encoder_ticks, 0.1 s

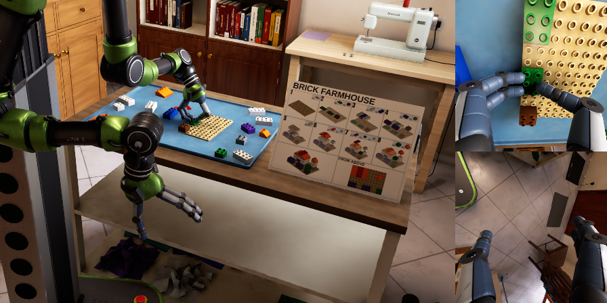R joints 1 -33 129 0 -105 0, 306 -229 122, 52 -1 -86, 85 -3 52, 126, tips 0 -75 146, 12 74 147, -12 74 147. L joints 69 -1 85 42 -88 83, 281 527 18, 3 -1 -100, 91 -42 3, 16, tips 0 15 126, 12 -17 130, -12 -17 130. Torso joints 725. Base. Camera 440 -1108 817, -1 87 -49, 100 5 7
2064,1673,3515,2048,855,2053,126,0,-75,146,12,74,147,-12,74,147,2831,2031,3019,2521,1050,2994,16,0,15,126,12,-17,130,-12,-17,130,725,0,0,2048

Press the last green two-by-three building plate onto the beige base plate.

2058,1674,3518,2048,850,2059,126,0,-75,146,12,74,147,-12,74,147,2832,2037,2992,2520,1061,2984,1,0,10,126,12,-11,128,-12,-10,128,723,0,0,2048
